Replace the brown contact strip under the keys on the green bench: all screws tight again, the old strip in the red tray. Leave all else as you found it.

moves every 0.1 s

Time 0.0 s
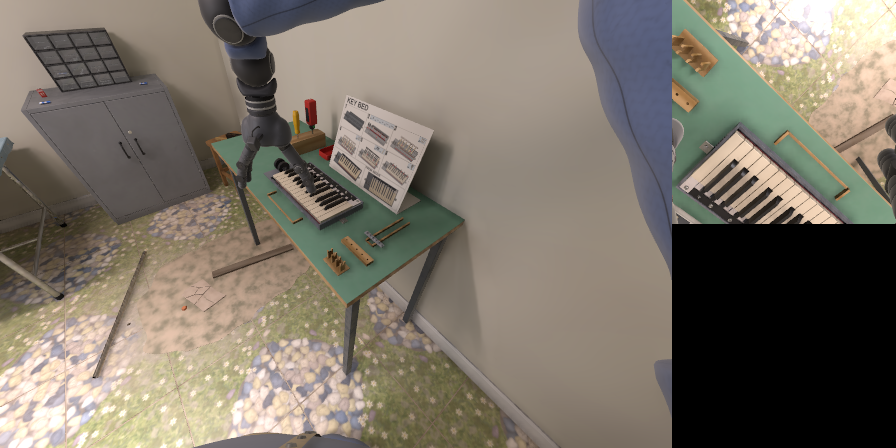C544 R461591386499600500402500518152t500408677i515590678m485590678e560478342

R499499499
R499496499
R499491499e499493501
R499483499e499485502
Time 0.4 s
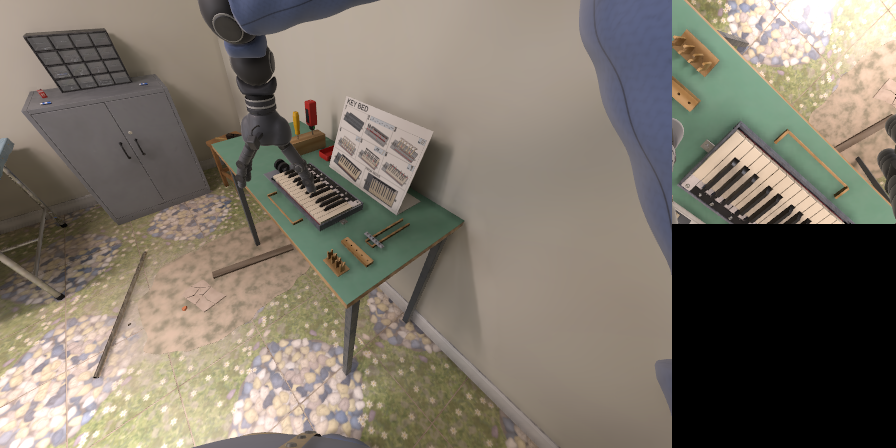C544 R460591386499600500402499518152t500408677i515590678m485590678e559479342

R499476499e500480501
R499473499e500479500
R500474499e499479500
R500477499e499481501
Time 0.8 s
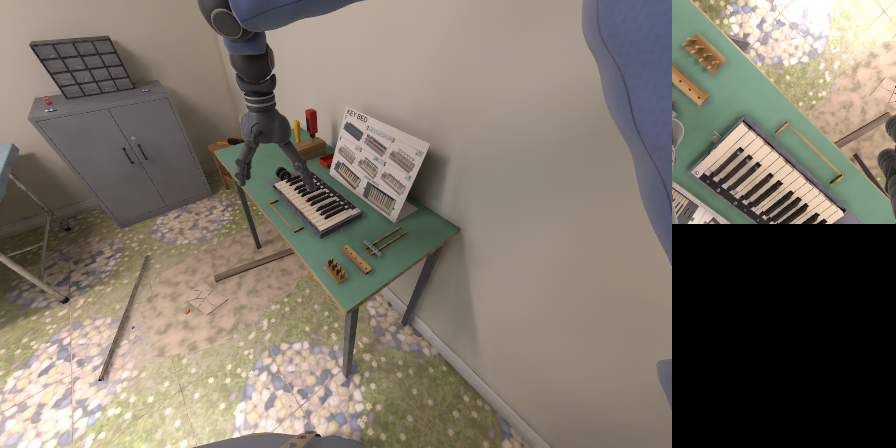C544 R461589386499600500402499518152t500408677i515590678m485590678e560478342

R499480499e499483502
R499480499e499482502
R499480499e499481501
R499480499e499482502
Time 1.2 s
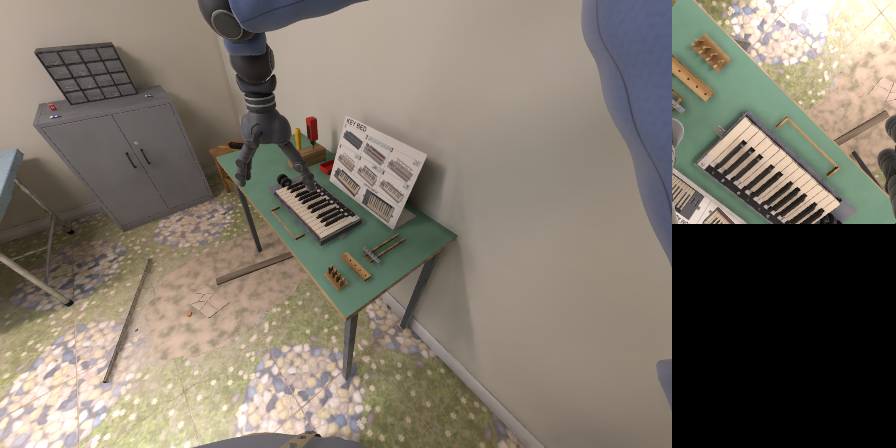C544 R461590386499600500402499518152t500408677i515590678m485590678e560478342

R499486499e499486504
R499494499
hold
hold
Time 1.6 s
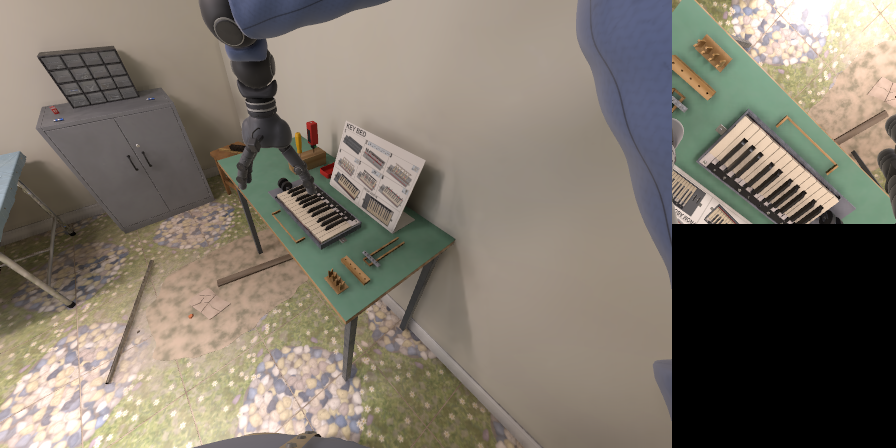C544 R461592386499600500402500518152t500408677i515590678m485590678e559479342

hold
hold
hold
B500502499
B501507498
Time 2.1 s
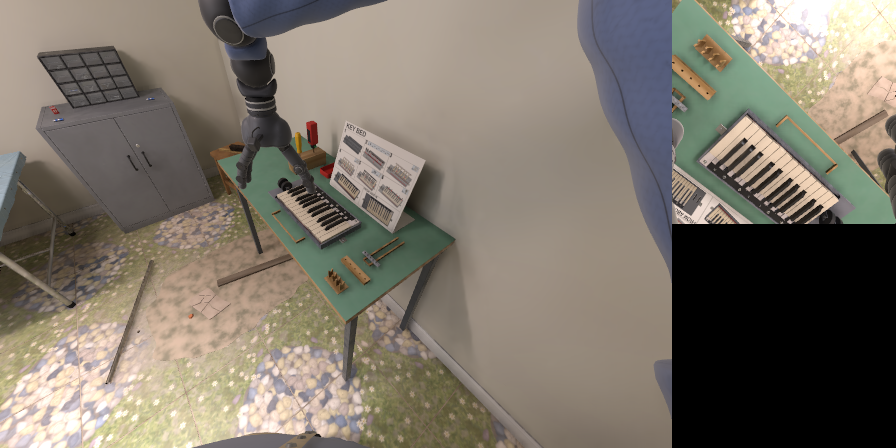C544 R460591386499600500402499518152t500408677i515590678m485590678e559478342

B502512497
B503516495
B504521494
B505525492
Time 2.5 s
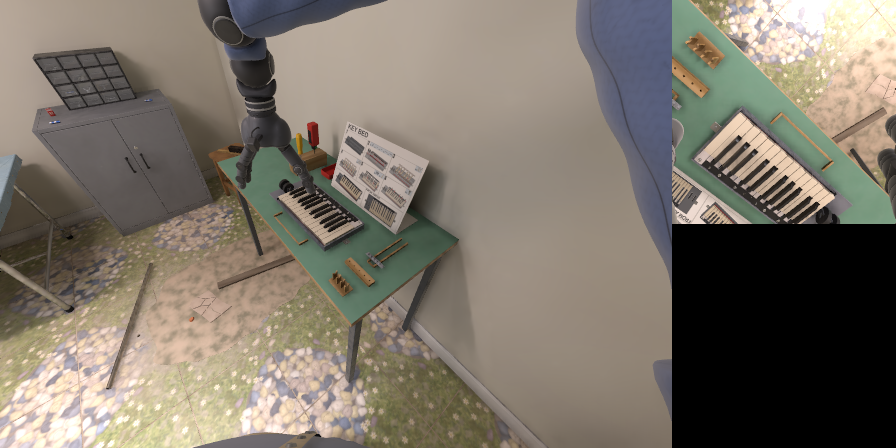C544 R460591386499600500402499518152t500408677i515590678m485590678e559478343

B506529491
B507534490
B508539488
B508543487
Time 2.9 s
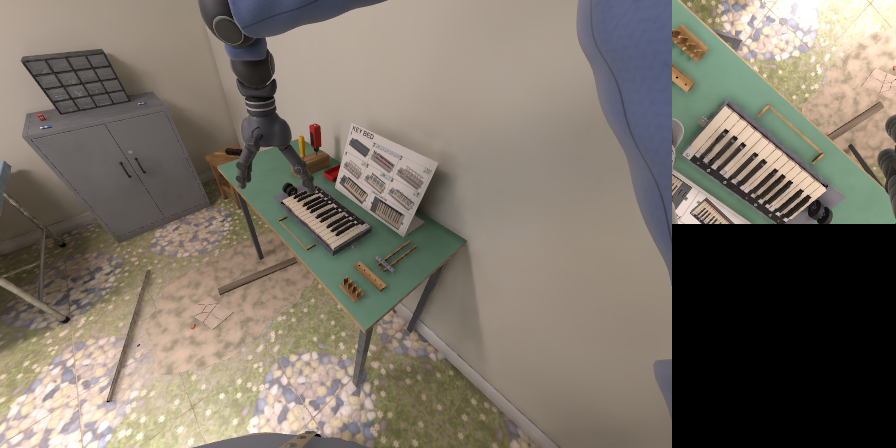C544 R460591386499600500402499518152t500408677i515590678m485590678e559478343

B509547486
B510550485
B511553484
B511556483
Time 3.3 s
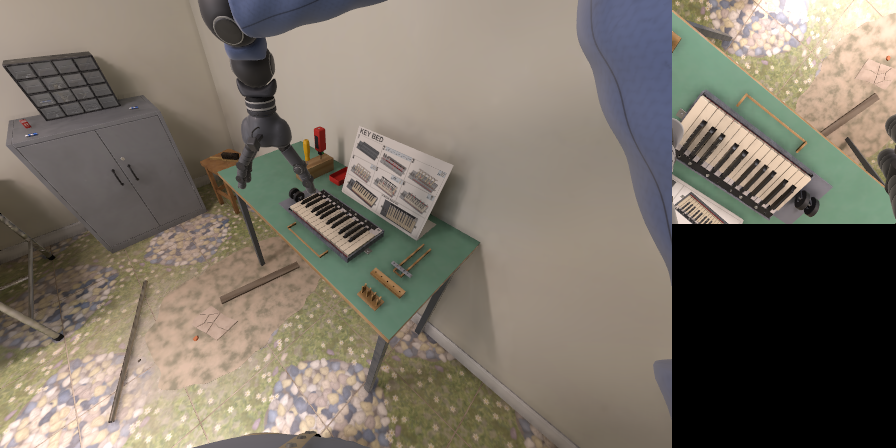C544 R460591386499600500402499518152t500408677i515590678m485590678e559478343

B511559483
B512561482
B513564481
B514566480
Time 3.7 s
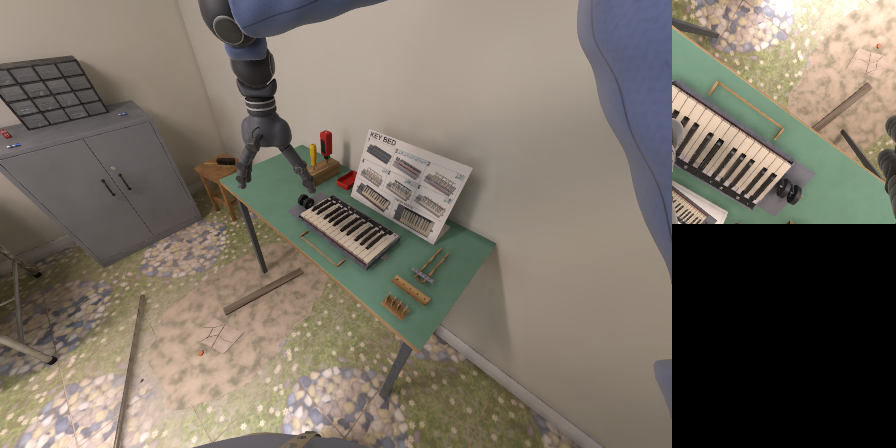C544 R460591386499600500402499518152t500408677i515590678m485590678e559478343

B514568479
B514569479
B514570479
B515571479
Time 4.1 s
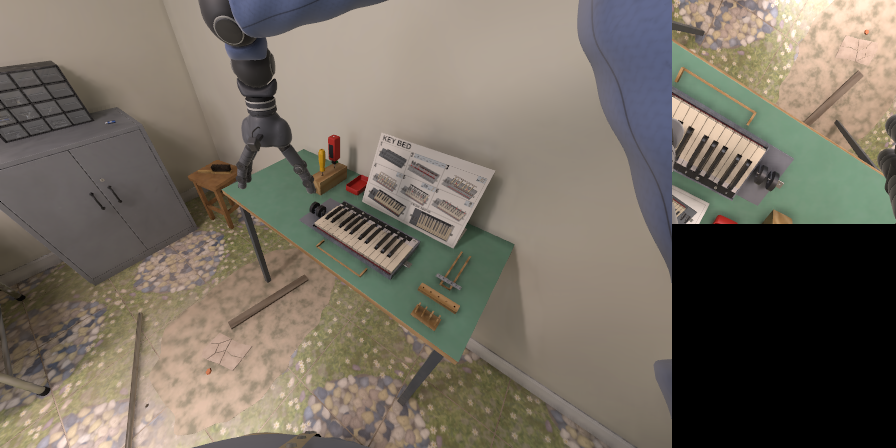C544 R460591386499600500402499518152t500408677i515590678m485590678e559478342

B515572478
B515572478
B514571479
B514571479
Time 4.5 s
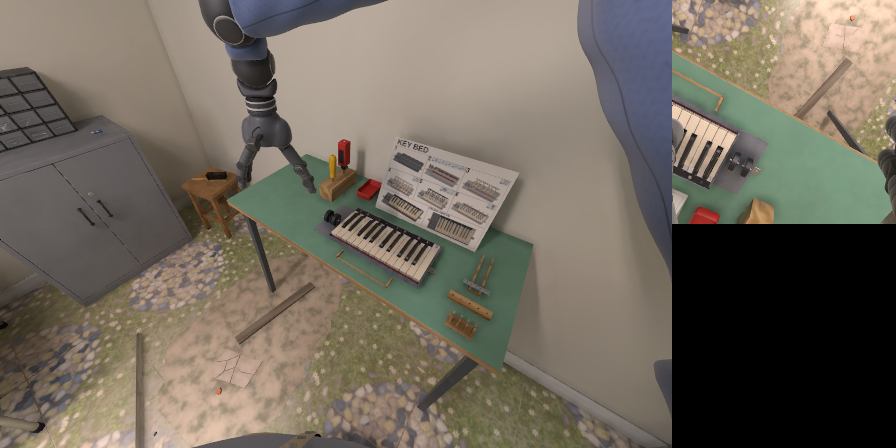C544 R461592386499600500402499518152t500408677i515590678m485590678e560478342

B515570479
R500498499 B515570479
B514568479
B513566480
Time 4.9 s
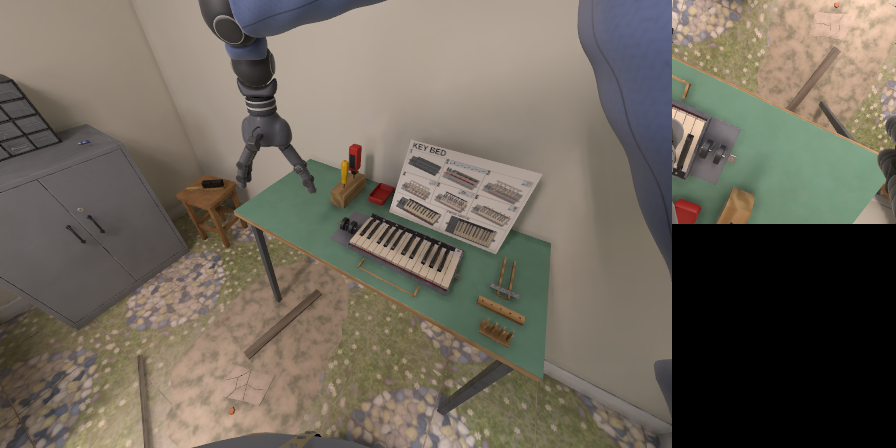C544 R461591386499600500402500518152t500408677i515590678m485590678e560478342

B513564481
B513562481
B512560482
B511558483
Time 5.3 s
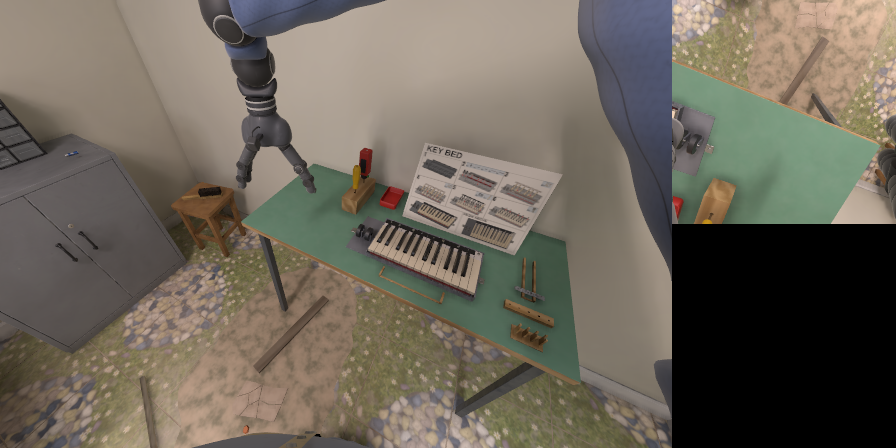C543 R461591386499600500402499518152t500408677i515590678m485590678e559479343

B511555483
B510551484
B509547486
B509544487
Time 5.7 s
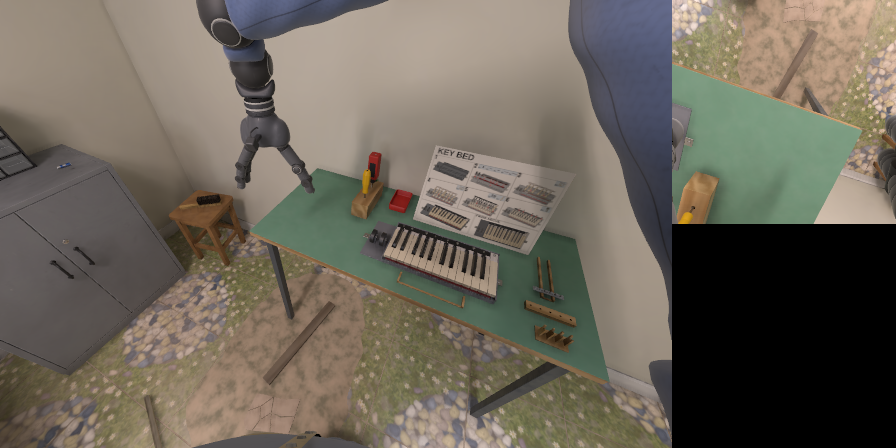C543 R459591388500600500402500518152t500408677i515590678m485590678e557479345

B508539488
B507534490
B506531491
B505527492
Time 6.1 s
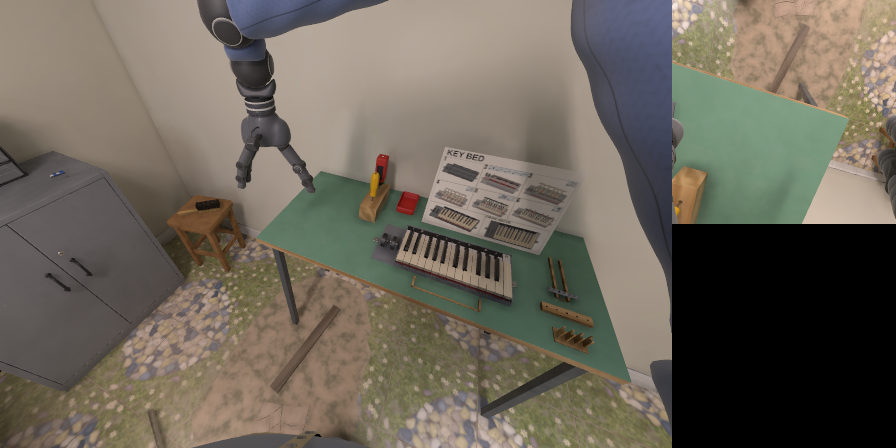C543 R459591388499600500402499518152t500408677i515590678m485590678e557479345

B504522493
B503517495
B502513496
B502508497
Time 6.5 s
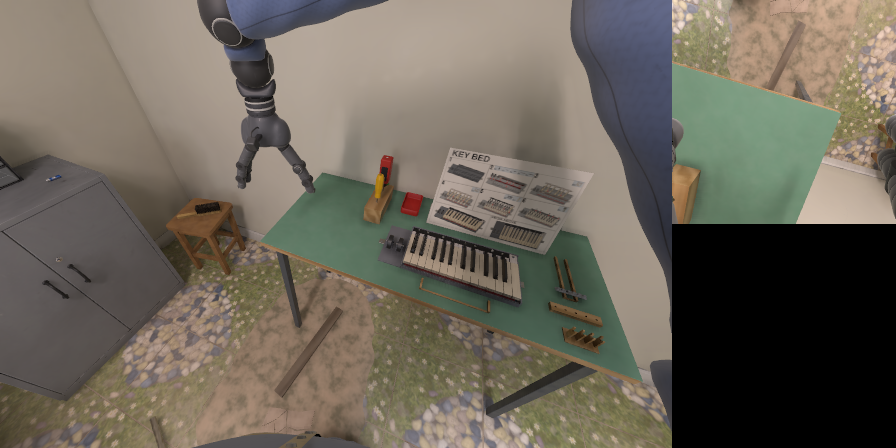C543 R460591388499600500402499518152t500408677i515590678m485590678e557479345

hold
hold
hold
hold
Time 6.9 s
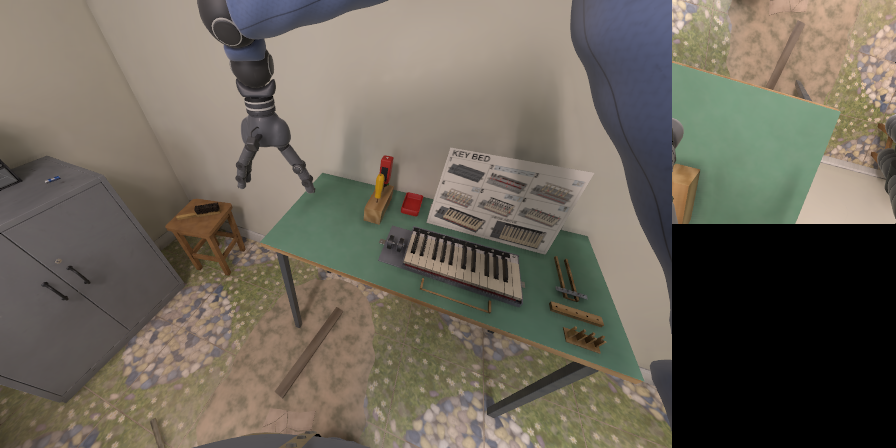C543 R459591388499600500402499518152t500408677i515590678m485590678e556479345

hold
R510505506t500507500i500493500m500493500
R524509513500501500500t500512500i500488500m500488500
R536513518500502500500t500511500i500489500m500489500
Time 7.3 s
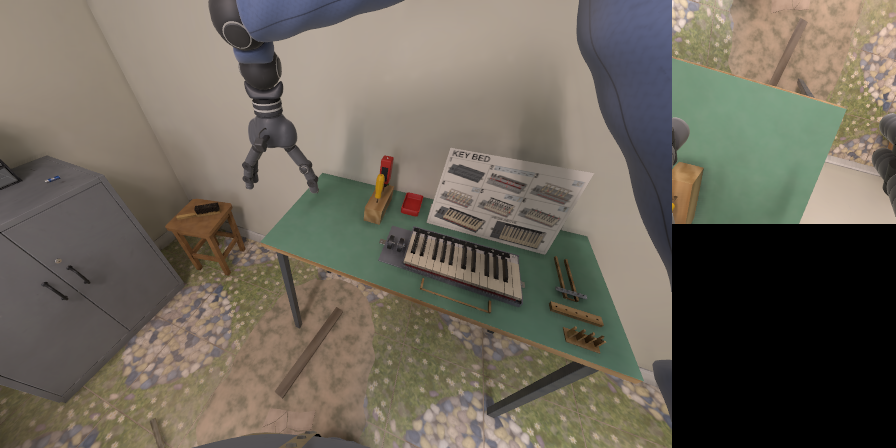C543 R465593390499600500402499519145t500415677i515583679m485583679e561480346

R544516522500502500500t500509499i500490499m500490499e538506501
R546517523500502500500t500507499i500489499m500489499e538506500
R546516523500502500500t500506500i500489500m500489500e538508500
R545516522500502500500t500506500i500488500m500488500e536509499
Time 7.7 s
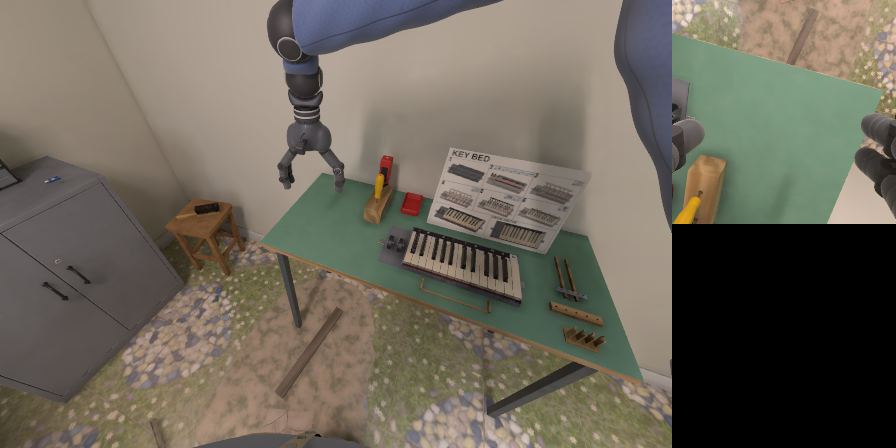C543 R484600400499600500402499522120t500426677i515569678m485569678e575484346

R545516523500502499500t500507500i500488500m500488500e535509498
R546516523500502499500t500508500i500488500m500488500e533509498
R547516523500502499500t500508500i500488500m500488500e533508497
R546516522500502500500t500509500i500488500m500488500e533509496
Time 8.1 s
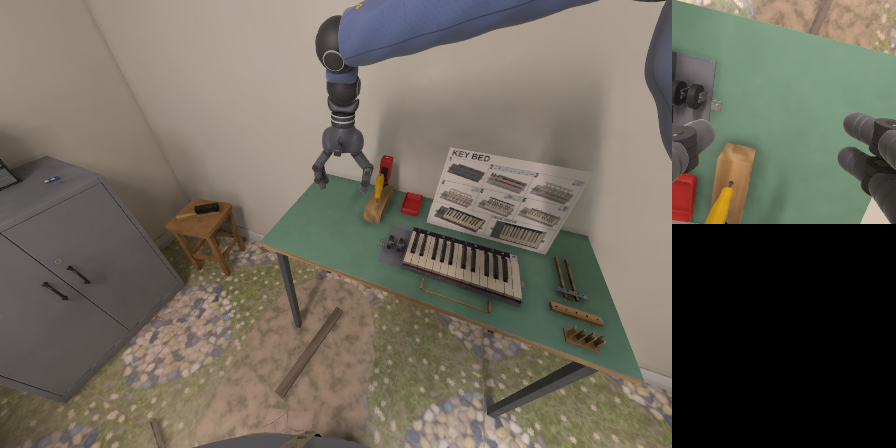C543 R505607410499600499403500525097t500435677i515554678m485554678e587488346

R545517522500502500500t500509500i500488500m500488500e531510496
R546517522501502499500t500510500i500495500m500495500e529510496
R546516521501502499500t500510500i500495500m500495500e529510496
R546516519500502499500t500510500e528511496
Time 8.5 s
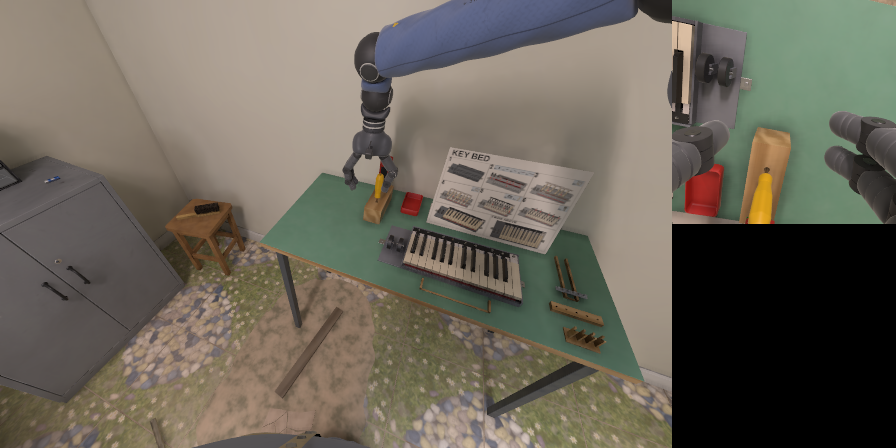C543 R526614420499600499404499527076t500447677i515545678m485545678e597493346

R547517519500502499500t500502500e527511495
R547519517501503499500t500511499i500490499m500490499e527512495
R547518516t500505500i500499500m500499500e528512494
R547518513501502500500t500501500e528512494
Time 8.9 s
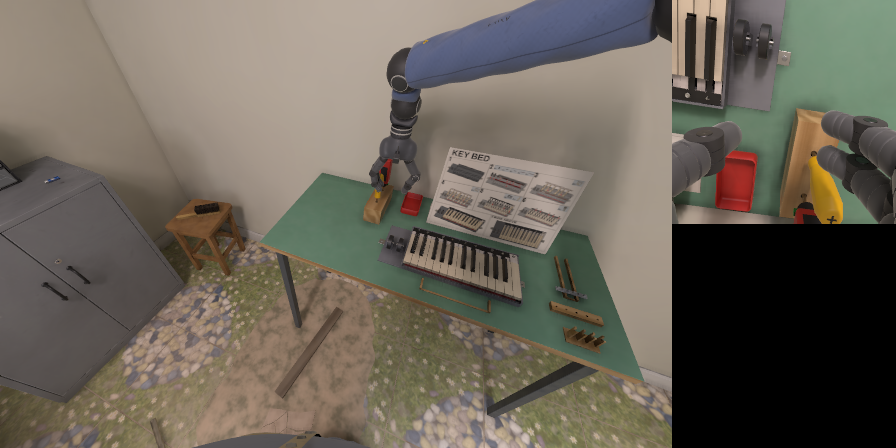C543 R548623429500600500405500531059t500457676i515538678m485538678e607499345

R547520510500503500500t500500501e530515493
R548522505e538526492
R547524498501502499500t500501500i500501500m500501500e541526489
R543525487501503499500
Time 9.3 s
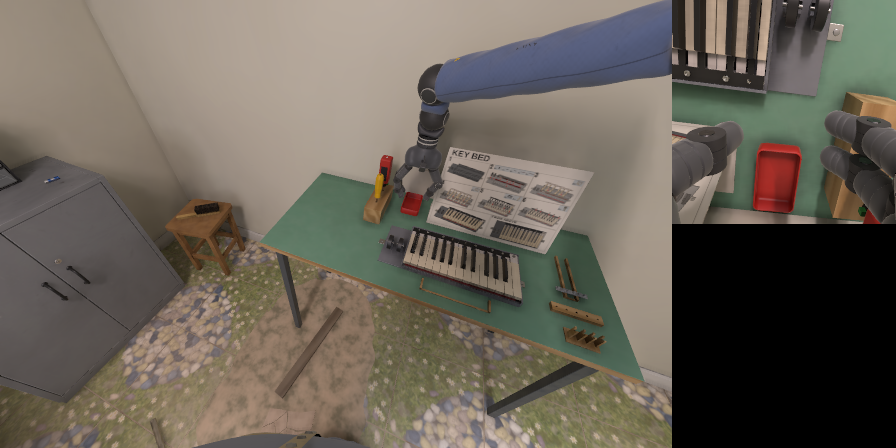C543 R569632431499600499406500534063t500456677i515541678m485541678e620508342

R536525476500503499500
R528525464500502499500
R521524457500502500500e548516472
R519522455500502500500e550523470
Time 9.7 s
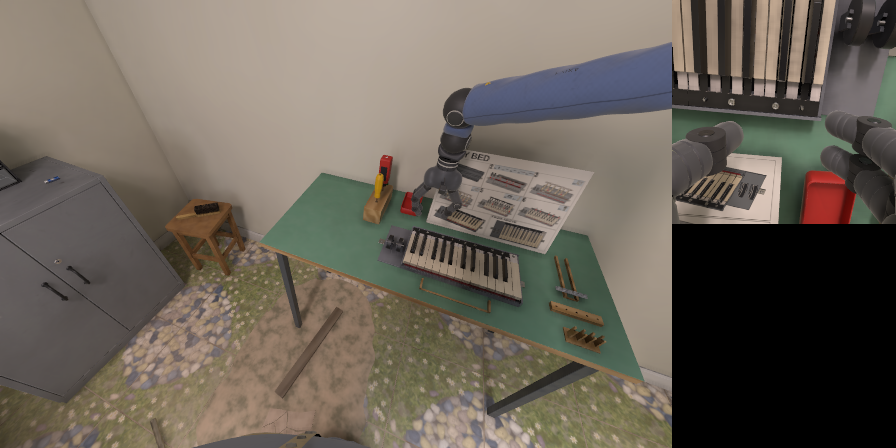C543 R583644417500600500407500538063t500456677i515541678m485542678e637514334

R517523457500502500500e543521472
R512525469
R506522484
R502514494499501500500
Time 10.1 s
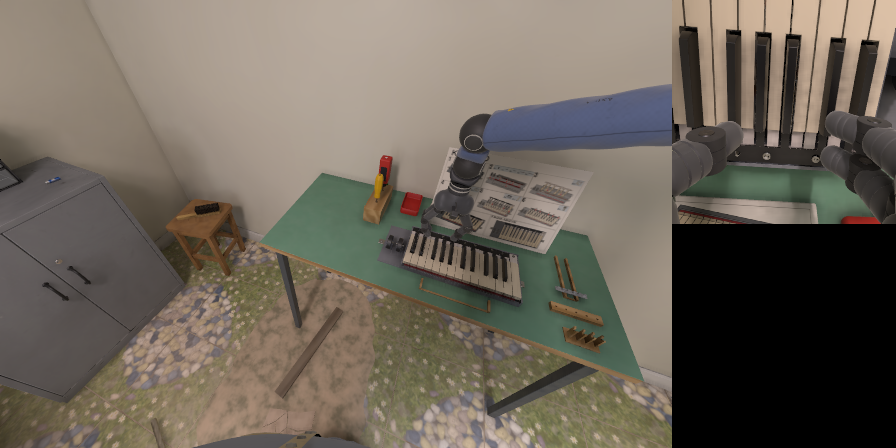C543 R589654404500600500408500539063t500456677i515542678m485542678e648522327

hold
hold
hold
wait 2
R498499500
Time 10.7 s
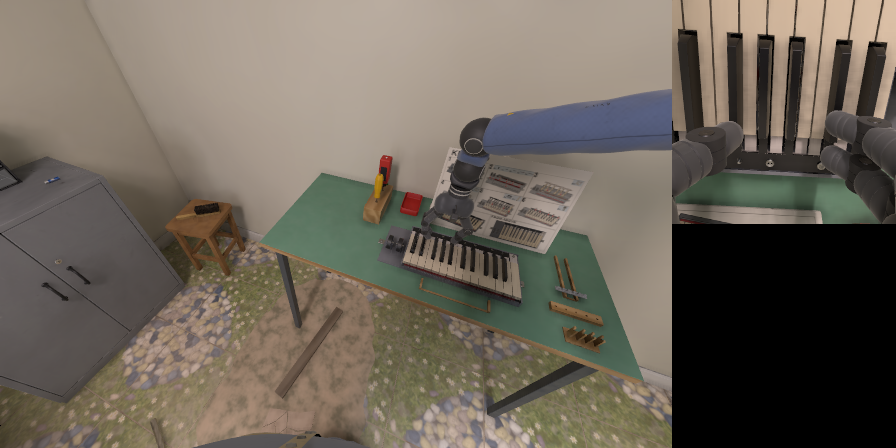C543 R590656403500600500408500540063t500456677i515542678m485542678e649523327

R498499501
hold
hold
hold
R496489503501500499500
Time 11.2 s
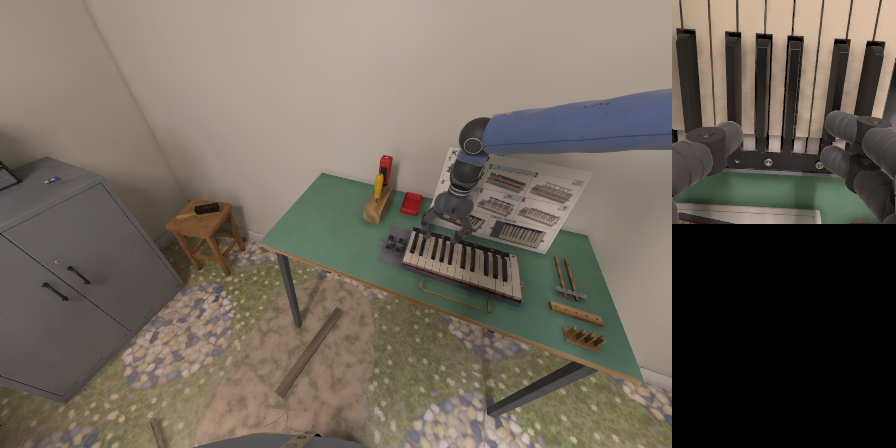C543 R590656404500600500408500540063t500456677i515542678m485542678e649522327

R491477507
R483470515502499499500e492484502
R476469523503499498500e484482508
R472469529504500498500e480484511
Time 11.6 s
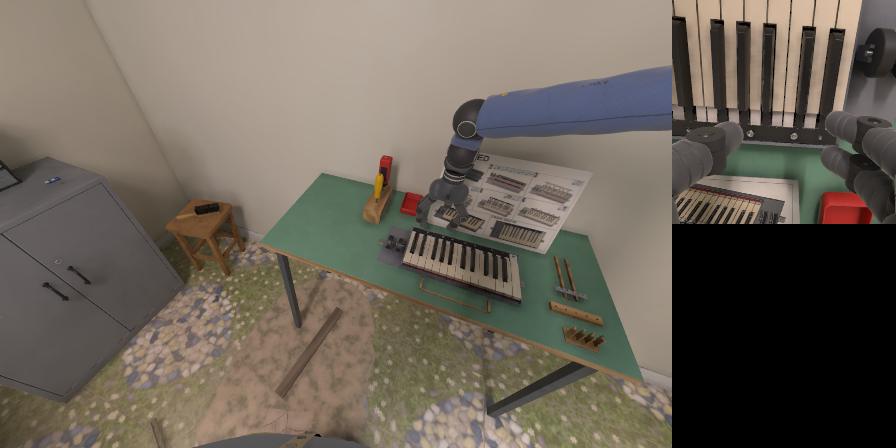C543 R583644410502600503408500539063t500456677i515542678m485542678e643516330

R470472530504500498500e478486512
R470473531504500498500e476487513
R469472531505499498500e476487512
R469472530505499498500e476487511
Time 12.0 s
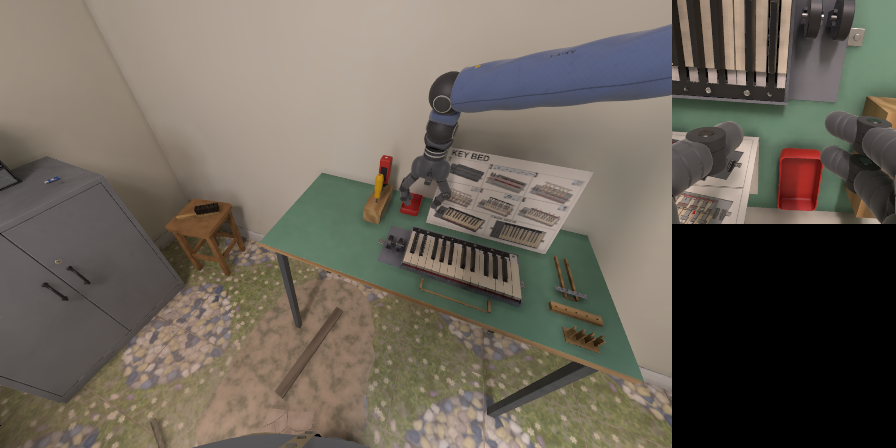C543 R570631424504599509408500539063t500456677i515542678m485542678e630509337

R470473530504500498500
R469473531505500498500
R469475532505499498500
R469478534505499498500e469491512
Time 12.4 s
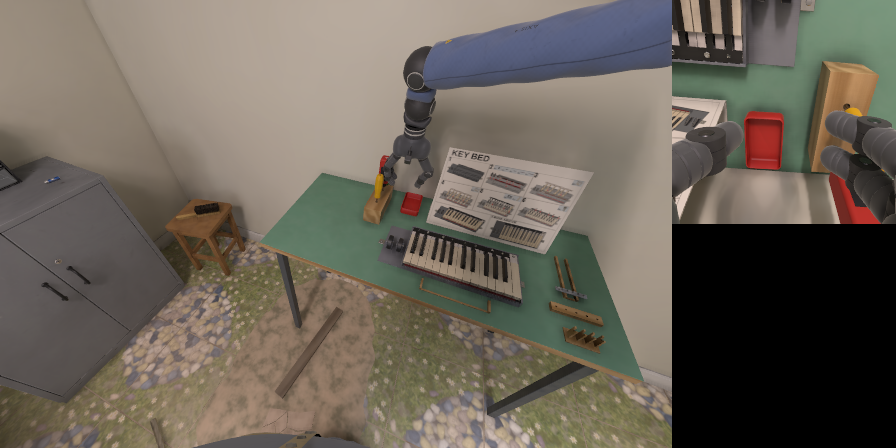C543 R556619438507599516408500538063t500456677i515542678m485542678e615504344

R469483536505500498500e466494513
R469488538505500498500e466500514
R472495537505499498500e468505514
R481503530504499498500
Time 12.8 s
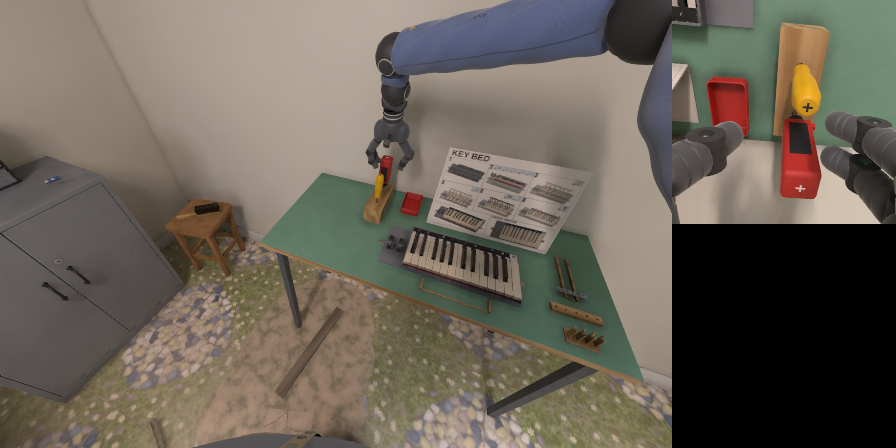C543 R543614454509597521407500538063t500456677i515542678m485542678e596504351

R490510521
R496508511
R499503503502500500500
R499500499
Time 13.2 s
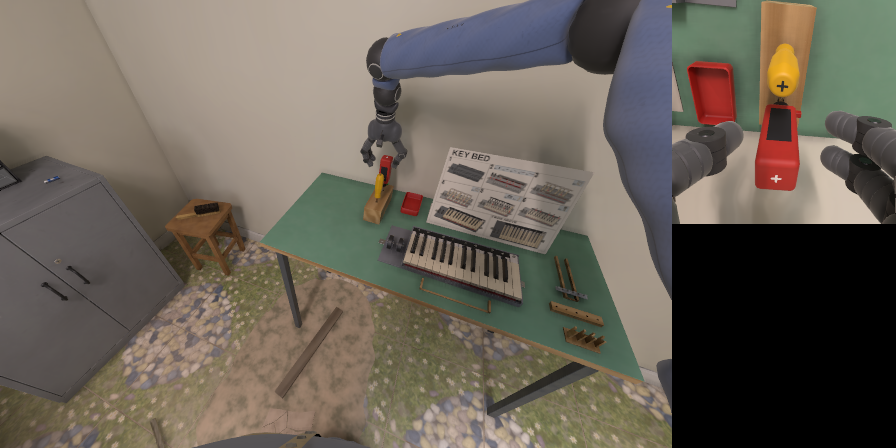C543 R541617460510597523407500538063t500456677i515542678m485542678e591507353

hold
hold
hold
R502506506498501500500t500503500i500498500m500498500
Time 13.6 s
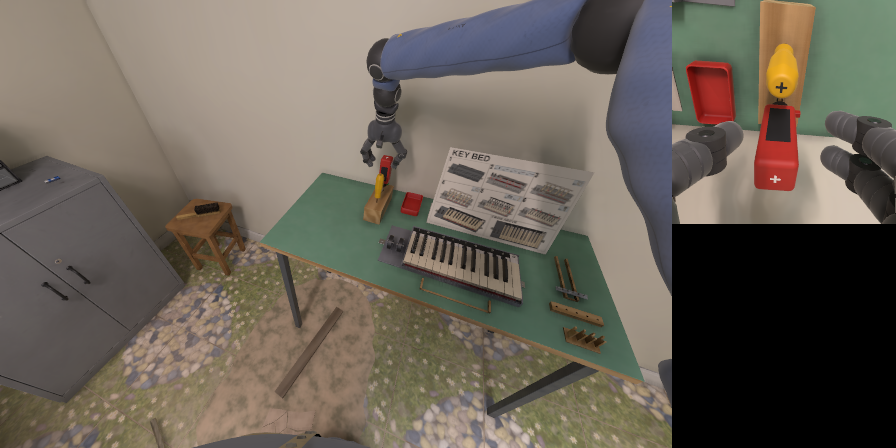C543 R541617460510597524407500537063t500456677i515542678m485542678e592507353

R506514513496501501500t500508498i500494499m500494499
R509523518496502502500t500504500i500497500m500497500
R510526519496502502500t500500501i500500501m500500501
R508525516497501501500t500497501i500502501m500502501
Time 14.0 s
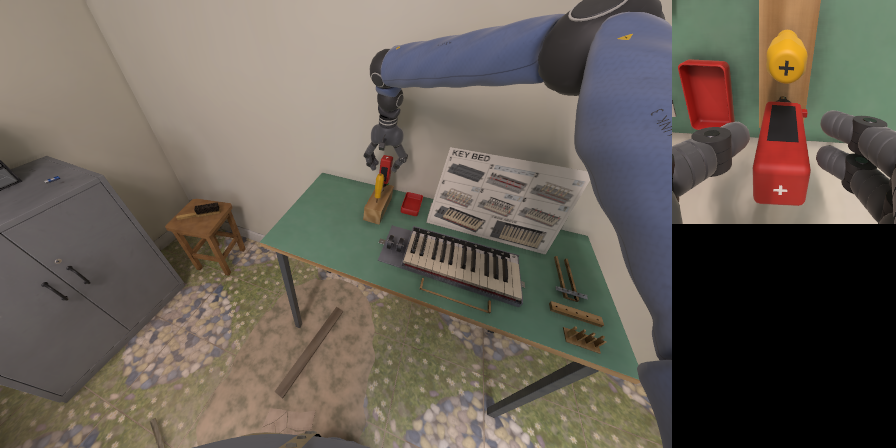C543 R545626467508598517408500540056t500460677i515539678m485539678e586516358

R505522513i500501500m500501500
R504519509500500500500e498513504
R502515506
R500508503
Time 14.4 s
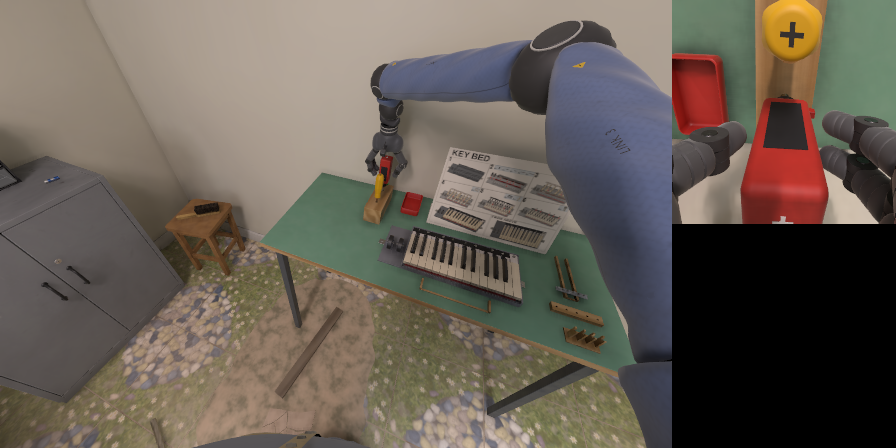C543 R547635471507599515408500540058t500459677i515539678m485539678e581523360

hold
hold
hold
hold
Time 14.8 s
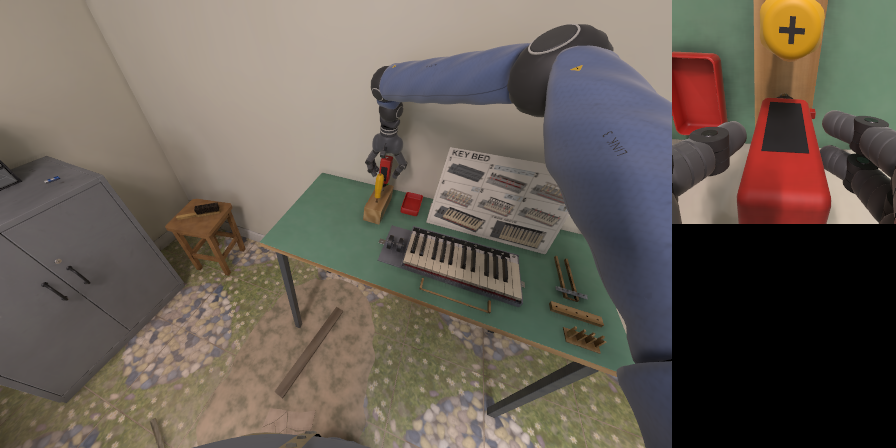C543 R547635471507598516408500540058t500459677i515539678m485539678e581524360

hold
hold
R499499499
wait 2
Rt500505500i500496500m500496500
R500499500500501500500i500495500m500495500
Rt500506500i500495500m500495500
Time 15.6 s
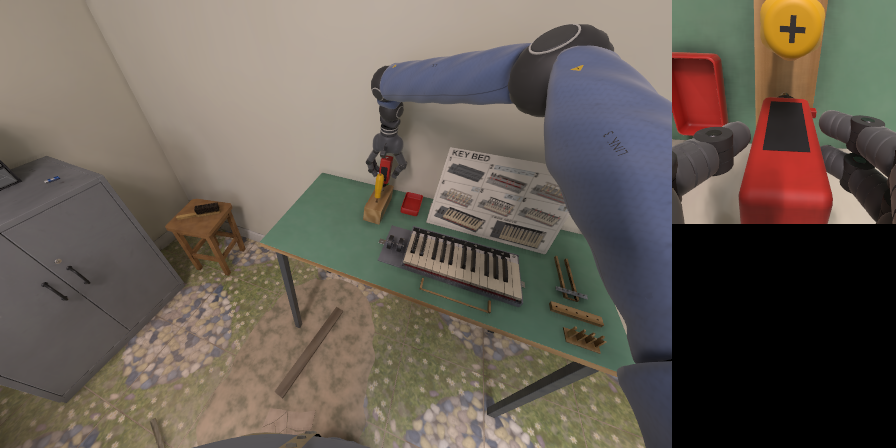C543 R547635471507598516409500541051t500463677i515536678m485536678e581524360

Rt500506500i500495500m500495500
Rt500506500i500495500m500495500
Rt500506500i500495500m500495500
Rt500506500i500495500m500495500
